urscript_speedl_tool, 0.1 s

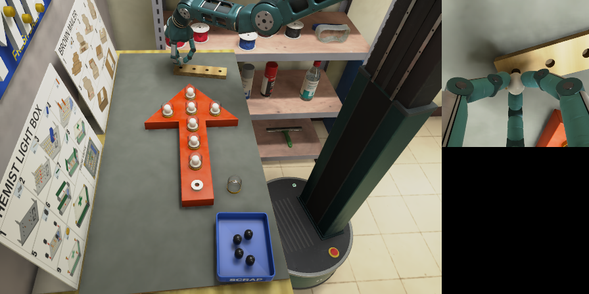R -111 688 1019, 0 100 0, 63 0 -78, 14, tips 0 -15 152, 14 8 151, -13 8 152. Base. Camera 751, 4 76 65, 100 -6 0

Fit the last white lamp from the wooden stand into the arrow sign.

speedl(in_tool([-0.030, 0.049, -0.158, 0.01, 0.00, -0.09]), a=5)
rq_move(255)
set_thumb([0.000, 0.000, 0.000])
set_index([0.000, 0.000, 0.000])
set_middle([0.000, 0.000, 0.000])
set_base([0.000, 0.000, 0.00])
